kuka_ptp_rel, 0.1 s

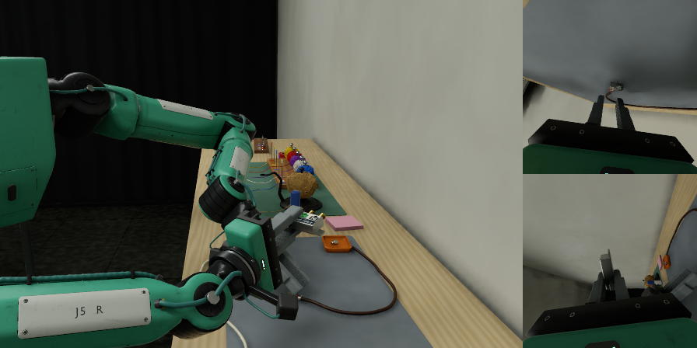R joints 74 2 -95 70 39 33 128, 603 291 192, 1 97 26, 0 26 -97, 16. L joints 35 73 -58 129 16 -65 -102, 552 378 35, 76 14 -64, -18 98 0, 23. Torso joints 571. Camera 991 -253 441, -62 74 -26, 77 64 0

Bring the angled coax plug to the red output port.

R: GRIP(0.0)
L: PTP_REL {A1 -0.42, A2 -0.10, A3 -0.21, A4 -0.21, A5 -0.60, A6 0.39, A7 0.24}
L: GRIP(19.6)
